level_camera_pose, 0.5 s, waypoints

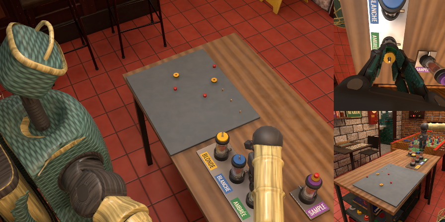R 225 1121 634, 0 100 0, 98 0 20, 25. Base. Camera 2124, -6 76 65, 100 7 0
R556780408500600500598500520025 B500500500

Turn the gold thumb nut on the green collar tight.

R556780409500600501578500562036
